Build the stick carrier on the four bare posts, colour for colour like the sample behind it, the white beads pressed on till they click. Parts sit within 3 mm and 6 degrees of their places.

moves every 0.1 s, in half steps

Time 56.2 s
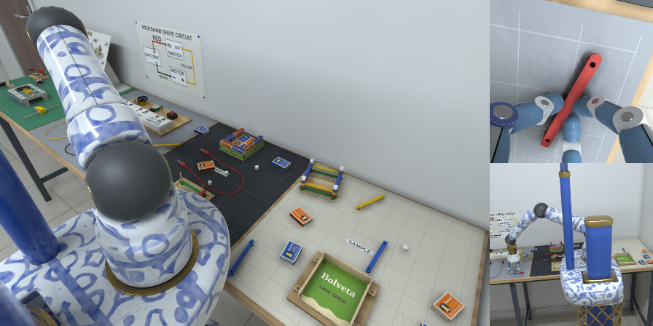C537 R379649449500600500415500447010t500483647i508506646m489507646e412535395

R500498500i496496497m504497498
R500488500t500505498m503497498
R503462499500504500500
R506436496500510500500e504458480
R517426490498520499500e508446473
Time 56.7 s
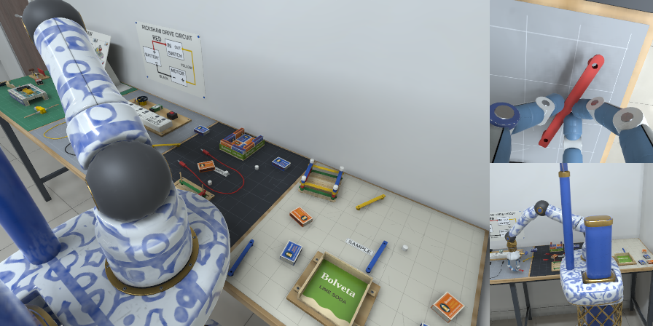C537 R380642449500600500413500450007t500484647i506506645m493506645e413530393

R529432484498532499500
R543446477499538497500
R555460470499540497500
R564476465497540497500
R570488465497540497500
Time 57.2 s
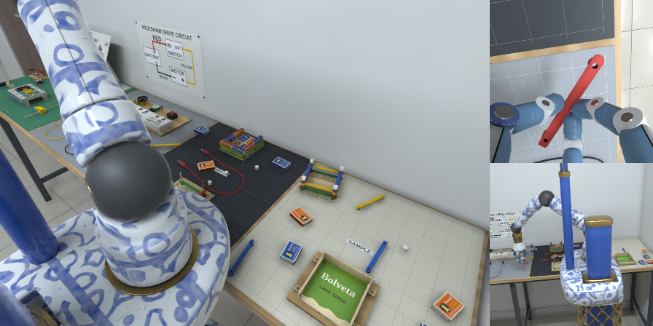C537 R392629442501600500402501481007t500484647i506506645m493506645e418515385

R570496465497538497500
R569498463499538497500
R569500463499538497500
R571498464499540497500e514476478
R571498464499540497500
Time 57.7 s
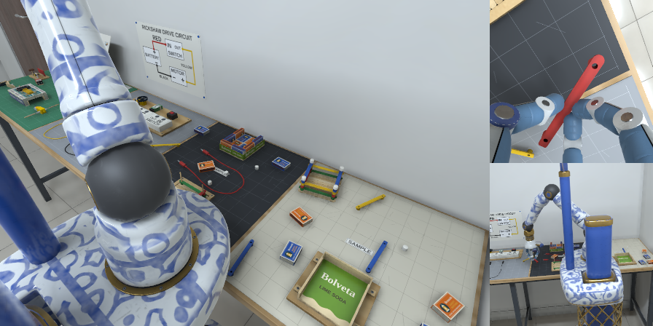C537 R409629433502600498401502513007t500484647i506506645m493506645e424507380

R568500465500538496500
R569500463500540496500
R569500463498540495500
R569502463500538496500
R568508465499536497500
